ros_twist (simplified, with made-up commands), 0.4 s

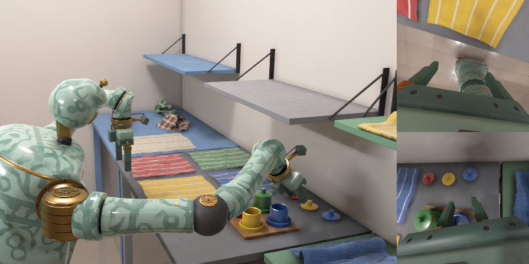R 824 -175 877, 63 19 -76, 26 -97 -3, 40. L 399 210 913, 0 0 -100, 0 -100 0, 110. Base. Camera 66 -1205 1408, 38 89 -26, 92 -39 1

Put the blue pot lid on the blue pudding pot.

right_twist: {linear: {x: 0.000, y: 0.000, z: 0.000}, angular: {x: 0.00, y: 0.00, z: 0.00}}
right_gripper: {position: 0.040}
left_twist: {linear: {x: 0.000, y: 0.000, z: 0.000}, angular: {x: 0.00, y: 0.00, z: 0.00}}
left_gripper: {position: 0.110}
cmd_vel: {linear: {x: 0.024, y: 0.000}, angular: {z: 0.000}}
